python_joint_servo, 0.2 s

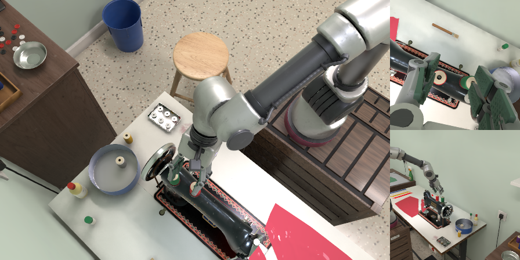R joints 17 -1 119 22 37 -41, 719 -227 331, 48 8 -87, 17 -99 0, 56. Camera 854 -85 1138, -28 -24 -93, -66 75 0
arm.servo_j([0.289, -0.011, 2.083, 0.376, 0.637, -0.715])
arm.gripper.move(0.056)

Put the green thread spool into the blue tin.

arm.servo_j([0.391, -0.002, 2.041, 0.438, 0.694, -0.842])
